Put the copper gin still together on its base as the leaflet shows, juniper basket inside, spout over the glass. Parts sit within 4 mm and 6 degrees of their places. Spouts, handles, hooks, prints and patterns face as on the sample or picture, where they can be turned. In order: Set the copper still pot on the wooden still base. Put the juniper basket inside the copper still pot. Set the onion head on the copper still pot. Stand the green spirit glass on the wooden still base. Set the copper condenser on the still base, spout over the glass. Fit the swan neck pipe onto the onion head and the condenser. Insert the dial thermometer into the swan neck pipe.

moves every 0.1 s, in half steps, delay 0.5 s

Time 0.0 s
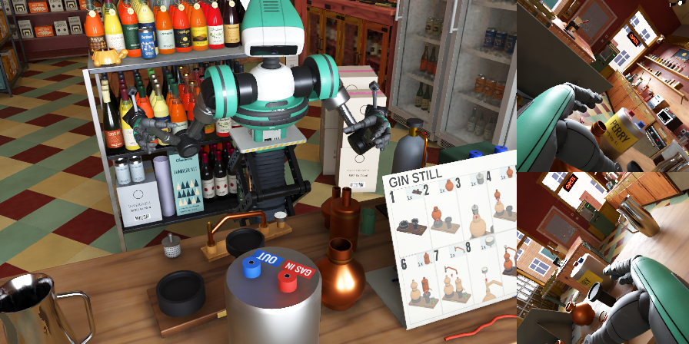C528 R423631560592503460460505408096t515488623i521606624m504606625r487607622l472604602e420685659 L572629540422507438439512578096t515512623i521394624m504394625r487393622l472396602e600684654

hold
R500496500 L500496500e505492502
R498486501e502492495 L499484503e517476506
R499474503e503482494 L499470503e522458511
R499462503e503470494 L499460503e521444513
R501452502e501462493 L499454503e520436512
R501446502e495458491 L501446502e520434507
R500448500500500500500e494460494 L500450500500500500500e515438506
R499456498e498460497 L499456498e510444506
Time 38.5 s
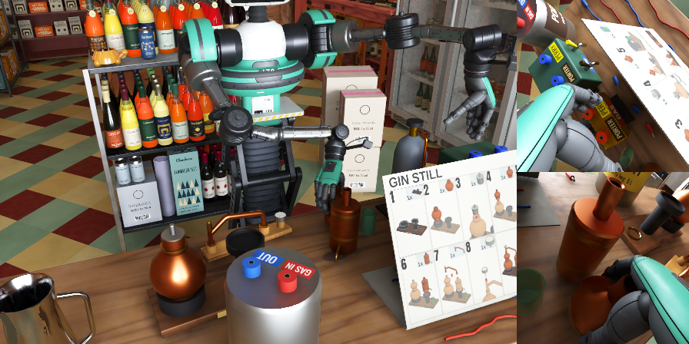C528 R555687538515598490447500415082t516498625i521594626m504595625r487591621l473590609e479625554 L626612504451586489419450470096t515512623i521394624m504394625r487393622l472396602e605566584

R411460463502492499500e405486450
R409456459500492500500e405476453
R412450458501494502500e407470460
R416446456501494502500e409468468
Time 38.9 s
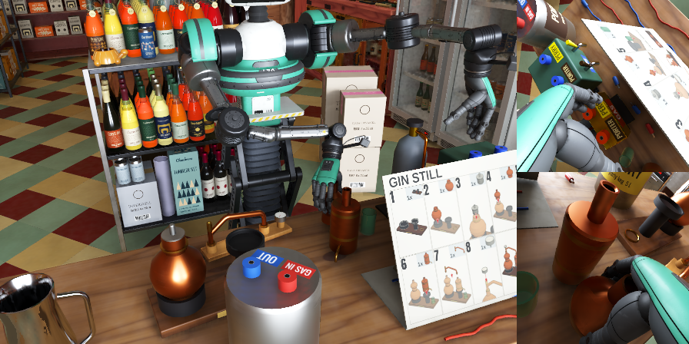C528 R552685537515598490449499414082t515498625i521593626m504595625r487591621l473590609e476626552 L626612504451586489419450470096t515512623i521394624m504394625r487393622l472396602e605566584

R421440453501494502500e410462475
R424440451500494500500e414460482
R428436449500494500500e417456487
R427436447501494502500e418454493
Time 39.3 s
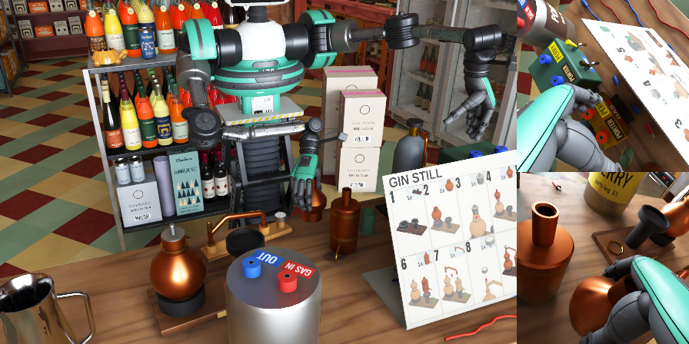C528 R531675528516598492454500411082t515498625i521593626m504595625r487591621l473590609e452621540 L626612504451586489419450470096t515512623i521394624m504394625r487393622l472396602e605566584

R430434445501494502500e424452499
R434432443e427452504
R437432441500496500500e433452508
R436432439500494500500e436454513
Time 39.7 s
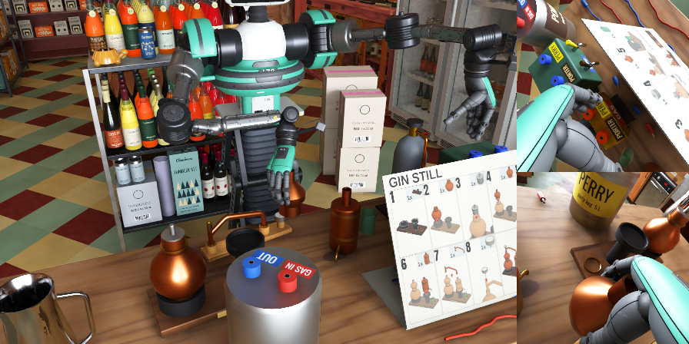C528 R516664519516598493457500410082t515498625i521593626m504595625r487591621l473590609e437615536 L626612504451586489419450470096t515512623i521394624m504394625r487393622l472396602e605566584

R438434438e443458516
R438436434498496501500e446460519
R437438432498496501500e453462519
R434444431500496500500e459466521
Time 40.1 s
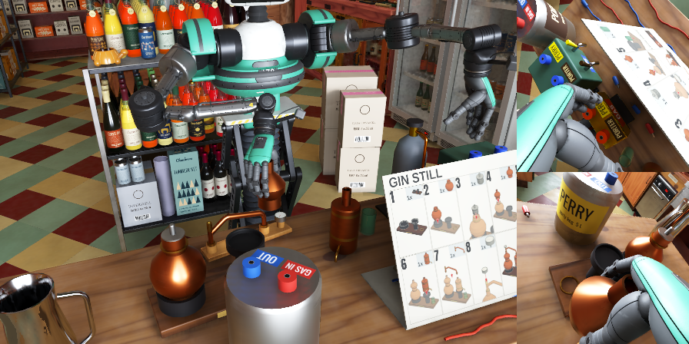C528 R502649507516598494461501408082t515498625i521593626m504595625r487591621l473590609e420605536 L626612504451586489419450470096t515512623i521394624m504394625r487393622l472396602e605566584

R433448430500496500500
R432452428498496501500
R429462427
R426470425500498500500t501546496r502492500
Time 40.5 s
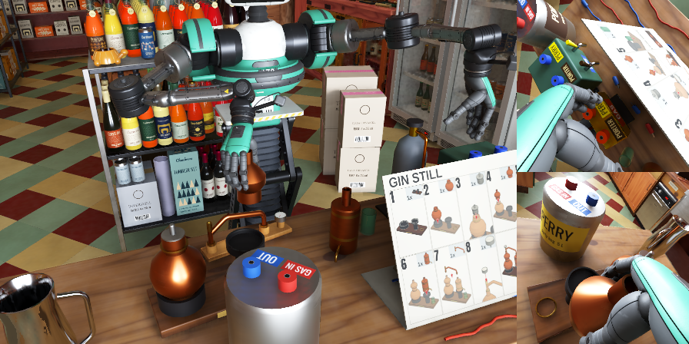C528 R487634491516598494465500406082t514498625i521593626m504595625r487591621l473590609e405594540 L626612504451586489419450470096t515512623i521394624m504394625r487393622l472396602e605566584

R421480425500496500500
R421488428498496501500
R422500434498496501500
R426510441
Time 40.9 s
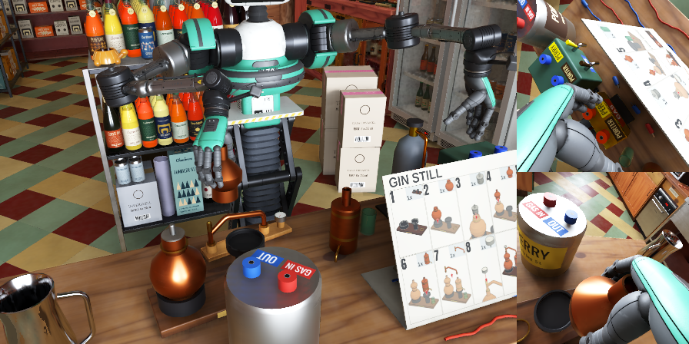C528 R474625477516599495468500405082t514498625i521593626m504595625r487591621l473590609e400589543 L626612504451586489419450470096t515512623i521394624m504394625r487393622l472396602e605565584

R444516458498498501500e492494507
R466514476498498501500
R485508490
R496502497
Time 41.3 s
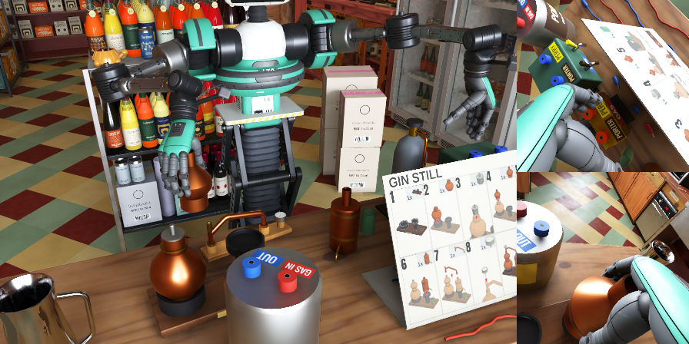C528 R457622461517599496470501404082t515498625i521593626m504595625r487591621l473590609e396587546 L626612504451586489419450470096t515512623i521394624m504394625r487393622l472396602e605566584

R501500502500500500500
hold
hold
R501506502
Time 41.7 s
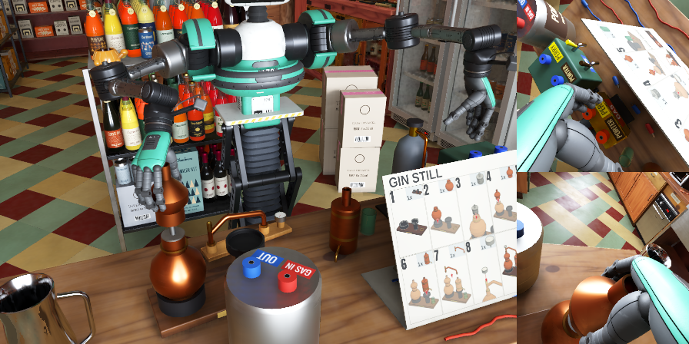C528 R447625453516599496472500404082t515498625i521593626m504595625r487591621l473590609e394586547 L626612504451586489419450470096t515512623i521394624m504394625r487393622l472396602e605566584

R501516502
R501530502501500497500
R500538500
R500538500
R501536502
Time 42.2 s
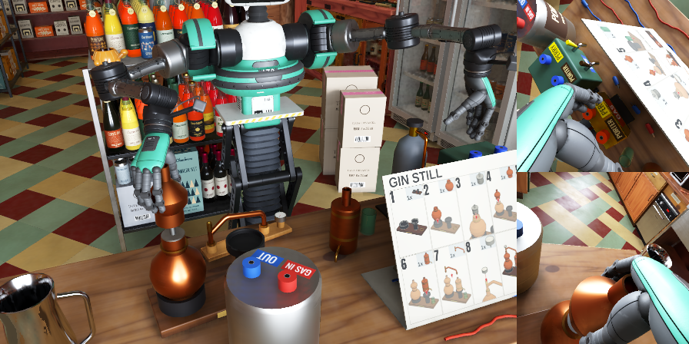C528 R447625453517599496472500404082t515498625i521593626m504595625r487591621l473590609e394587547 L626612504451586489419450470096t515512623i521394624m504394625r487393622l472396602e605566584

R501534502
R500534500
R501540502
R501542502
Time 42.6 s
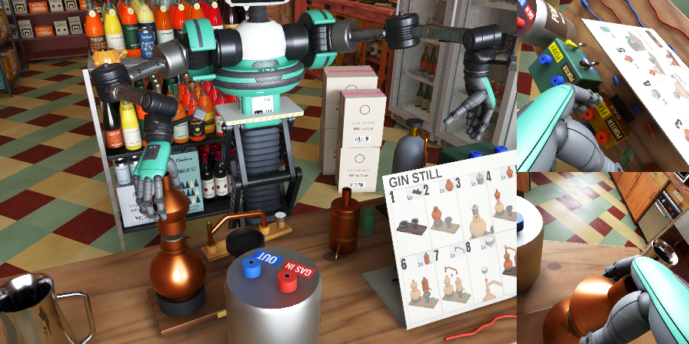C528 R447631453518598496472501404082t515498625i521593626m504595625r487591621l473590609e394588548 L626612504451586489419450470096t515512623i521394624m504394625r487393622l472396602e605566584

R499536503
R499528503502500499500
hold
Rt503549495i499476499m500486499r500493500
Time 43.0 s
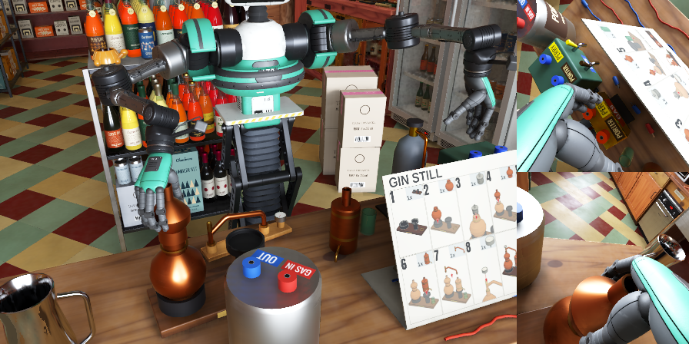C528 R447638453518598495472500404082t515498625i522593626m504595625r487591621l473590609e394590548 L626612504451586489419450470096t515512623i521394624m504394625r487393622l472396602e605566584

hold
hold
hold
R501526502
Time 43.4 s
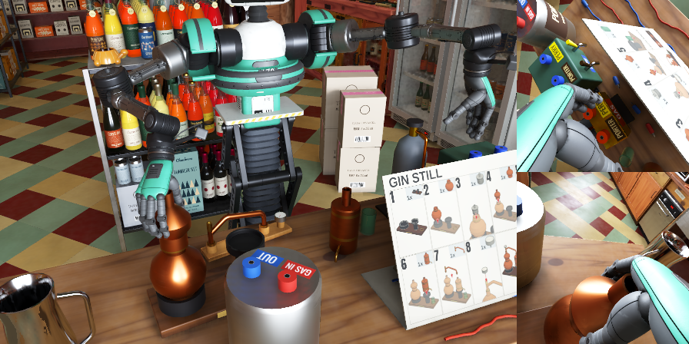C528 R447641453519598495472500404082t515497625i522593626m504595625r487591621l473590609e395591548 L626612504451586489419450471096t515512623i521394624m504394625r487393622l472396602e605566584

R501522502t501530500i499485501m500491500r501496500l500501500
R501508502t500505501i500497500m500498500r500499500l500501500
R501498502t500499500i500501500m500501500r500501500
R501498502t500499500i500501500m500501500r500502500l500501500
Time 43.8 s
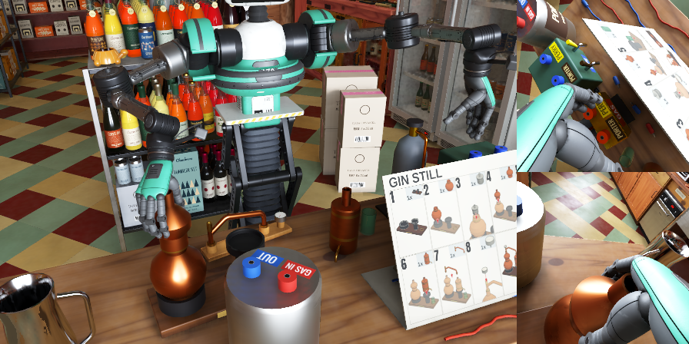C528 R447641453519598495472500404082t516498625i522593625m504595625r487590621l473590609e395591548 L626612505451586489419450471096t515512623i521394624m504394625r487393622l472396602e605566584

R501498502t500499500i500502500m500502500r500502500l500502499
Rt500499500i500502500m500502500r500503500l500503499
Rt500494499i500506500m500508500r500509500l500509496
Rr501513500l499511495
Ri499505500r501510500
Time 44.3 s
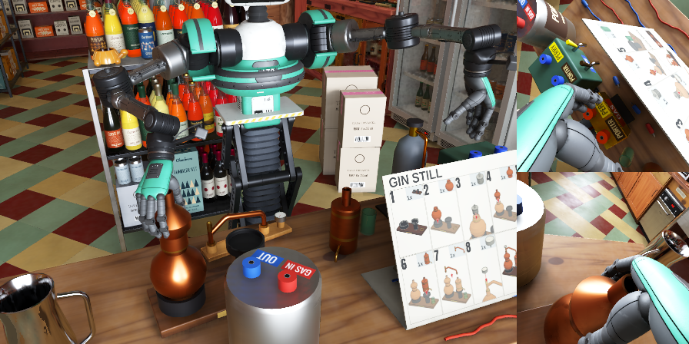C528 R447641453518598496472501404085t516495624i522595625m504596625r486591621l473591609e395591548 L626612504451586489419450470096t515512623i521394624m504394625r487393622l472396602e605566584

Ri499503499
hold
Lt500499500i500501500m500502500r500502500l500501501
R498492501t499500500i500501500 L491506505499500498500t500493501i500507501m500507500r500507500l500505503
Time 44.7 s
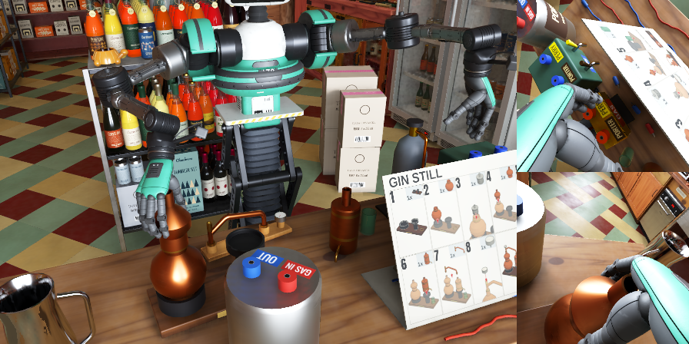C528 R447641453518598496472501404092t516492624i522599625m503600625r486596621l473595607e395591548 L626612504451586489419450470096t515512623i521394624m504394625r487393622l472396602e605566584

R497482502 L478516510498498497500t500488501i500512501m500512500r500512500l500508504
R494462501 L459532521496496493500t500485501i500514501m500512500r500512500l500508504
R492446502 L440546531492492491500t500488500i500511500m500512500r500512500l501508504
R485440518497504490500 L426552539489490488500t500491501i500504500m500502500r500506500l501506503
